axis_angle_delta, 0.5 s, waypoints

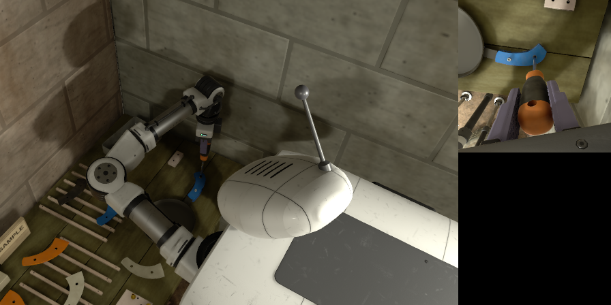R 521 -386 184, 1 1 -100, 40 -92 0, 30. Base. Camera 84 434 1237, 26 -60 -76, -87 -49 9

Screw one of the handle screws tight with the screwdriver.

position: 0.0 0.1 -0.2; rotation: 0.01 0.00 -1.00 38.2; gripper: 2.1
base: 0.0 0.0 0.0
